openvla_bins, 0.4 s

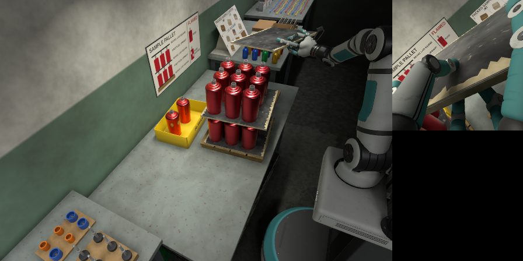R 498 -479 1272, -55 -54 63, 7 73 68, 6, tips 0 -10 146, 89 -30 145, 6 10 145, -5 10 146, -93 -32 144. Base. Camera 1040, -8 -72 -69

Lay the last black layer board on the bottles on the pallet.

86 139 74 136 109 118 27 128 128 127 128 128 128 128 128 128 127 128 128 128 128 128 128 128 128
